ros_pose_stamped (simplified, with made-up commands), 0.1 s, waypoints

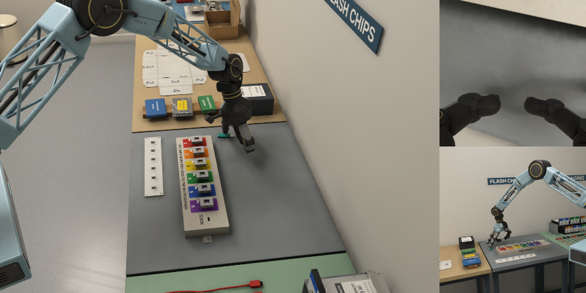R 866 122 47, 16 -24 -96, 24 95 -20, 29, tips 0 -28 158, 30 125 157, 0 25 160, -30 124 157. Camera 258 -768 899, 39 68 -62, 87 -49 1
pose: {position: {x: 0.8660, y: 0.1221, z: 0.0475}, orientation: {x: 0.110, y: 0.983, z: -0.113, w: 0.093}}
gripper: {position: 0.0292}
thumb: {thumb_x: 0.0000, thumb_y: -0.0276, thumb_z: 0.1581}
index: {index_x: 0.0303, index_y: 0.1245, index_z: 0.1568}
middle: {middle_x: 0.0000, middle_y: 0.0249, middle_z: 0.1600}
ring: {ring_x: -0.0303, ring_y: 0.1245, ring_z: 0.1573}

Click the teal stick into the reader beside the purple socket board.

pose: {position: {x: 0.8664, y: 0.1211, z: 0.0399}, orientation: {x: 0.109, y: 0.983, z: -0.113, w: 0.093}}
gripper: {position: 0.0290}
thumb: {thumb_x: 0.0000, thumb_y: -0.0271, thumb_z: 0.1572}
index: {index_x: 0.0303, index_y: 0.1240, index_z: 0.1576}
middle: {middle_x: 0.0000, middle_y: 0.0252, middle_z: 0.1601}
ring: {ring_x: -0.0303, ring_y: 0.1242, ring_z: 0.1576}
